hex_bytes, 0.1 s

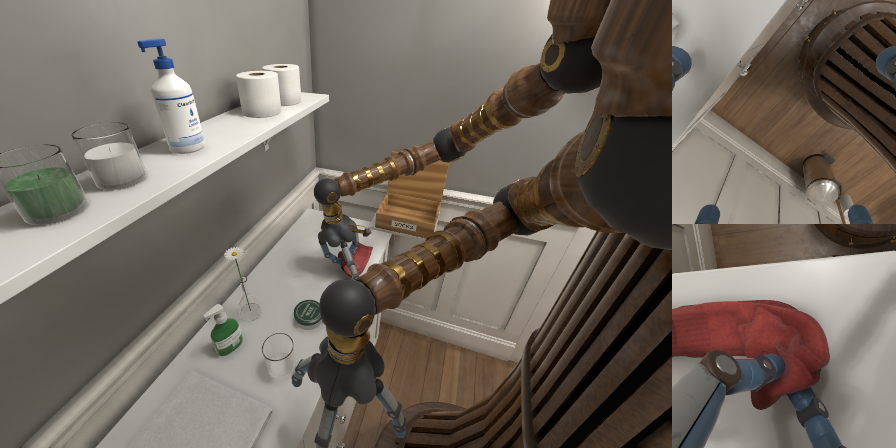R 23 741 844, 19 98 6, -93 20 -30, 8, tips 0 -13 179, 146 0 157, 0 15 180, -146 0 157. L 14 645 305, 0 100 0, 42 0 91, 195, tips 0 110 179, 110 0 179, 0 -110 179, -110 0 179. Base. Camera 789, 0 58 82, 100 1 0

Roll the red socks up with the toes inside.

7E47C17A77417F37A6FFF8008108028008008008007E47FE800800800800800800800800800000800800800800800800800800800800800800800800800
